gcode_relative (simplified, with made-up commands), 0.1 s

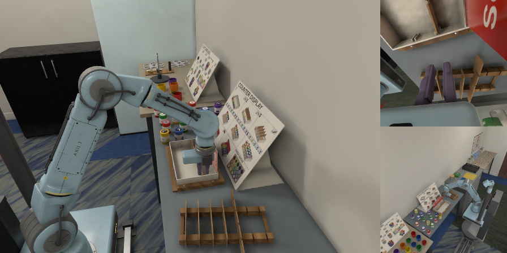R 529 158 99, 0 0 -100, 100 -5 0, 15. Base. Camera 384 -496 694, 13 84 -52, 98 -17 -4

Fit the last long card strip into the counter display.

G91 G1 X2.6 Y-21.5 Z-3.1 A0.2 B-0.2 C-1.4 S15.0
